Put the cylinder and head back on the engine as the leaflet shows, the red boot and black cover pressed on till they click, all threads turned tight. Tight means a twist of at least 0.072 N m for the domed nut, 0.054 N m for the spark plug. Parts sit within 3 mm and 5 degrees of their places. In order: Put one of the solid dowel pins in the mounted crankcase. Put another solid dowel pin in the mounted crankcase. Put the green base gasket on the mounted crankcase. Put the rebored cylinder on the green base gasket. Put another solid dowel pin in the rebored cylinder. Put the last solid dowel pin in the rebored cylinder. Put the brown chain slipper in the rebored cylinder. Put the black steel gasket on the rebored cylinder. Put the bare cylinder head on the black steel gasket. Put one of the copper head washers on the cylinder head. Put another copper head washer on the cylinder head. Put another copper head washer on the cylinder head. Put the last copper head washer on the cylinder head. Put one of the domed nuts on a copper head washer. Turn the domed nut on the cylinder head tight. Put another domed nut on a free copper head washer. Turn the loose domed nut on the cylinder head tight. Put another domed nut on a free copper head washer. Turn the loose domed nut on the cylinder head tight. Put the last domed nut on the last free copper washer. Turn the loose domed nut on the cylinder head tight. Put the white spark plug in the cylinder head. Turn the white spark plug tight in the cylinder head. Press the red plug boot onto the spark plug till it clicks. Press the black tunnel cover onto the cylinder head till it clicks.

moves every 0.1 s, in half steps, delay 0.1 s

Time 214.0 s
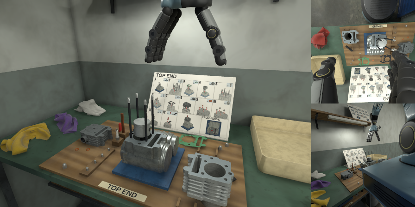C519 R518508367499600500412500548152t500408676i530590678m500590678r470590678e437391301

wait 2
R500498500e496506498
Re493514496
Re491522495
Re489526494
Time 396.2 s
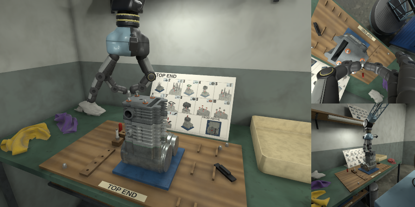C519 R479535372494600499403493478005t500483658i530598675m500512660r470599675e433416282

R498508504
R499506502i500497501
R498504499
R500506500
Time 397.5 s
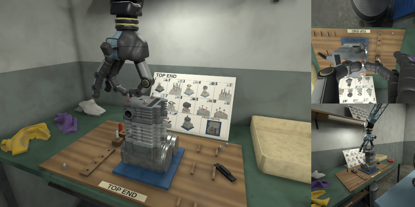C519 R479536372494600504417493556005t500484657i530594676m500513661r470599675e426414284

R500506500500592500500
R500504500500588500500
R500506500502586501500
R501506498502586501500
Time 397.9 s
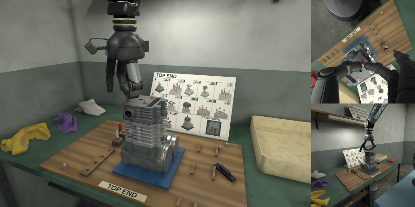C519 R479536372498600507467493594005t500484657i530594676m500513661r470599675e421413284

R500506500502584501500
R500504500500582500500
R500506500500582500500
R500506500500582500500
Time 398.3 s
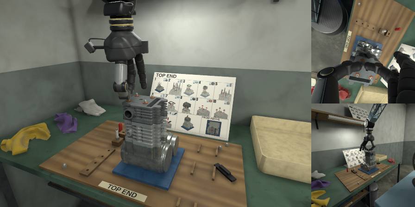C519 R479536372502600507525492597005t500485657i530594676m500513661r470599675e418412285

R500506500502582501500
R500506500502582501500e501500503
R500506500500584500500
R501506498500584500500
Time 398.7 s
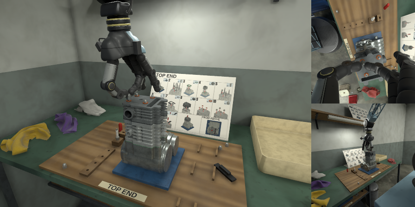C519 R479537372506600505573492567005t500485657i530594676m500513661r470599675e417412286

R500506500500582500500
R501506498502582501500
R501506498502582501500
R500506500500584500500m500488493
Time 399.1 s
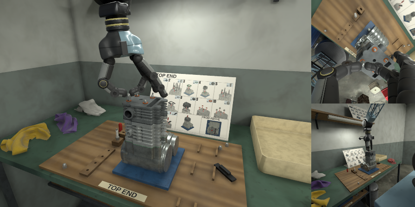C519 R479537372508600501598492516005t500485657i530594676m500513661r470599675e416412288

R500506500500586500500
R501506498500586500500
R501506498500586500500
R501506498500588500500
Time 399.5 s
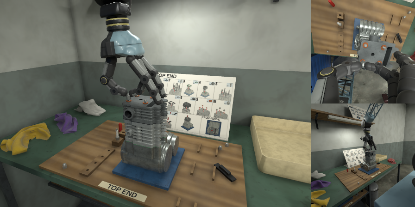C519 R479537372508600497590492458005t500484657i530594676m500513661r470599675e417413291

R501506498502590501500
R500506500502592501500
R500506500500592500500
R500506500500594500500
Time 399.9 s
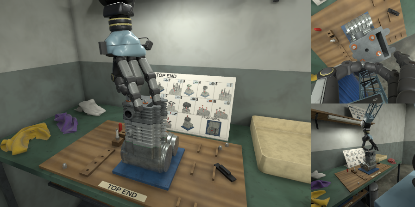C519 R479537372504600493548492412005t500484657i530594676m500513661r470599675e417414294

R500506500500594500500e510504510
R501506498499596502500
R501506498499594502500t500504499m500489494
R500506500500570500500t500502499m500495497
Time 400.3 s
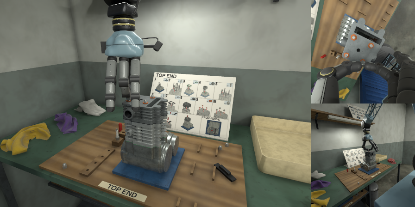C519 R479537372499600492483492402005t500484657i530594676m500513661r470599675e419414296

R500506500500536500500t500499500m500500501
R500506500500508500500m500501500
R500506500500492500500t500499500
R501504498500464500500t500498501m500502500
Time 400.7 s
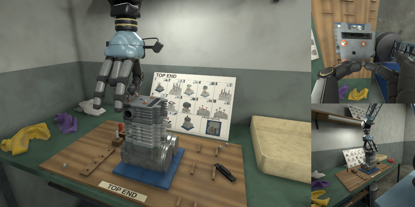C519 R479537372497600493462492408006t500484656i530594676m500514661r470599675e419414296

R499504497500432500500t500496501i500502499m500503500r500502499
R498504499498412499500t500495502m500503500
R497502501498406499500
R499502502500406500500t500495503
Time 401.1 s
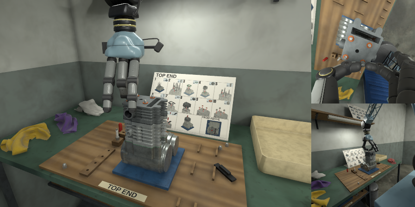C519 R479537372501600492508492401010t500483655i530596675m500516661r470600674e418414295

R500502500500406500500t500497502i500504498m500501500r500503498
R501500498500408500500t500500501i500514493r500513492
R498498499498410499500t500502500i500517491r500514491
R500500500498412499500i500519488m500500499r500514491
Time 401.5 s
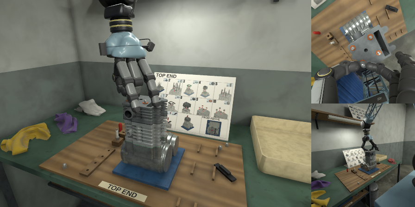C519 R479537372506600494567492427015t500479658i530604671m500517661r470608670e417413292

R500500500500414500500t500501500i500515489r500510492
R500500500500416500500i500511491r500508493
R498498499500416500500e501496482
R500498500500416500500
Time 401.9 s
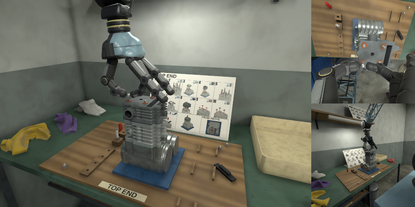C519 R479537372508600498597492479013t500481658i530622659m500517660r470618663e417412289

R501500498500418500500i500502499
R500500500500420500500
R500500500500420500500
R500500500500420500500
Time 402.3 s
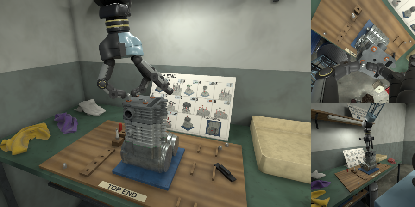C519 R479537372508600503593492536013t500481658i530625657m500517660r470618663e417412287

R501500498500420500500
R500500500498420499500
R501500498498420499500
R500500500500420500500
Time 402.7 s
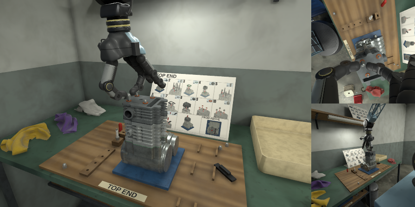C519 R479537372505600506558492581013t500481658i530625657m500517660r470618663e418412286

R500500500500418500500
R501500498500418500500
R500500500500416500500
R501500498500416500500e524506493
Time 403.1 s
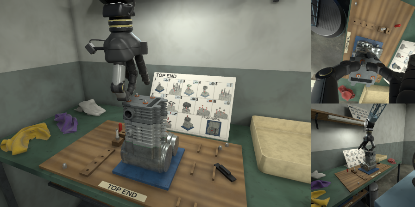C519 R479537372501600508504492600013t500481658i530625657m500517660r470618663e420412285

R500498500498416499500
R502500501498416499500
R499500502500414500500
R500500500499412502500
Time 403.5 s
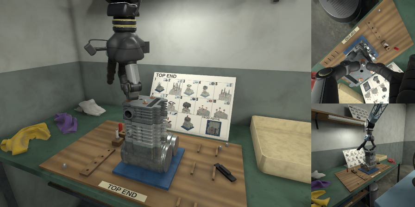C519 R479537372497600507447493584013t500481658i530625657m500517660r470618663e425413284

R503500499500410500500
R502500501498408499500
R500500500498408499500
R500500500498408499500
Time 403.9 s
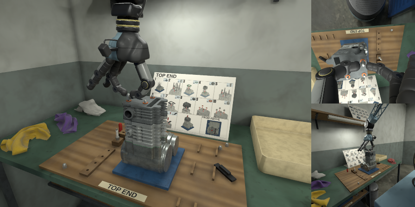C519 R479537372493600503407493535013t500481658i530625657m500517660r470618663e430415283

R500500500500408500500
R498500499500426500500
R500500500500462500500
hold
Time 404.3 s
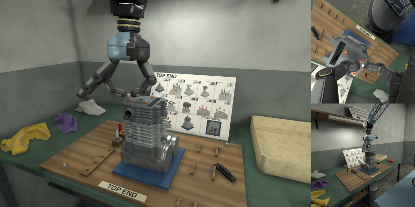C519 R479537372493600499403493479013t500481658i530625657m500517660r470618663e434416283

hold
hold
hold
R498498499t500503500m500497500r500507494e506502497
R498496499t500505500m500495500
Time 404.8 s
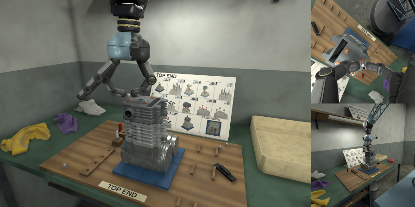C519 R479537372493600498403493478013t500481658i530625657m500517660r470618663e434416283

hold
R500500500499506502500t500504500m500495500
R500500500499536502500t500499499m500495500
R500502500500570500500t500500499m500499500
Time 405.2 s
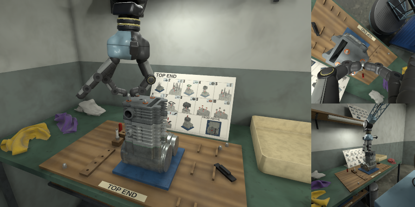C519 R479537372492600498402492482005t500484659i530625657m500513660r470624658e434416283

R498500499501590498500t500502498i500498501m500496497r500499501
R500502500500594500500t500505497i500494505m500493495r500495504
R500500500502594501500t500506497i500493506m500491495r500491508
R500500500502594501500i500492506
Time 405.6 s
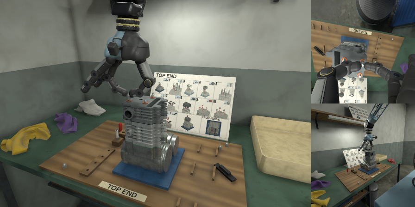C519 R479537372493600503410492543006t500484658i530621660m500513660r470621660e428414283

R500500500500592500500t500506497i500492506r500492506
R500500500500590500500i500492506r500492506
R500500500500588500500i500492505r500492505
R500500500500586500500i500492505r500493505
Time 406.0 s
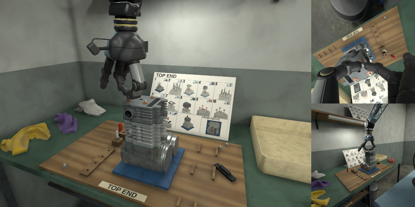C519 R479537372497600507454492589005t500484658i530612667m500513660r470612668e422413284

R501500498500582500500i500492505r500495503
R501500498500582500500i500492505r500495503
R501500498500582500500i500492504r500499500
R501500498502580501500r500498501
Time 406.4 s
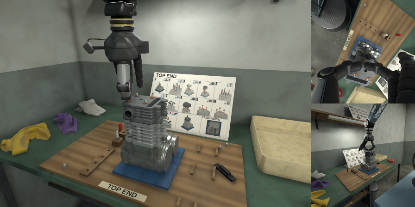C519 R479537372501600507512493599005t500484658i530602673m500513660r470604672e419412285

R501502498502580501500r500497501
R501502498500580500500i500496501r500496502
R501502498500582500500
R501502498500582500500i500498501r500496502
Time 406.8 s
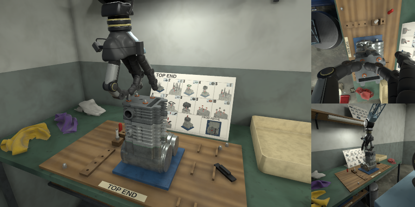C519 R479537372505600506564492577005t500484658i530595676m500513660r470601674e417412286

R501502498500582500500
R499502497500580500500
R499502497500580500500r500497501e504502505
R499502497500582500500
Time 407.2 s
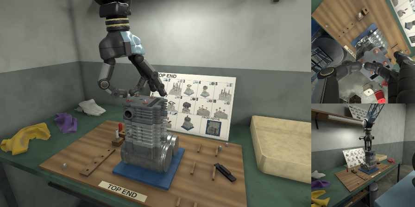C519 R479537372508600502595492529005t500484658i530595676m500513660r470598675e416412288

R499502497500584500500
R499502497500584500500
R499502497499584502500
R499502497501584503500
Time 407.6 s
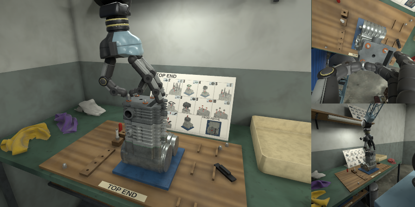C519 R479537372508600498595492471005t500484658i530595676m500513660r470595676e417413290

R499502497500586500500
R498502499500588500500
R498502499500590500500
R498502499500592500500
